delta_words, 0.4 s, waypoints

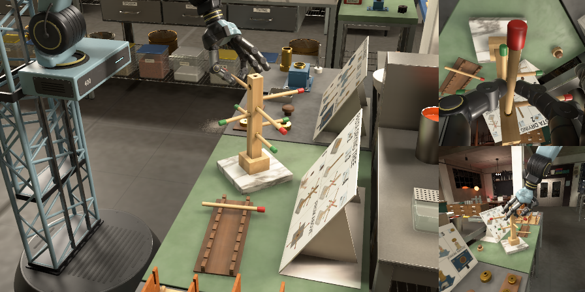R 38 580 1417, 34 88 -34, 88 -17 45, 6, tips 0 -17 175, 30 93 177, 0 12 178, -30 94 177. Camera 872, -1 50 86, 100 2 0

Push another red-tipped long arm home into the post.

R right 8 near 15 tipaway 0 close 6t500510496i500500500m500485493r500499500
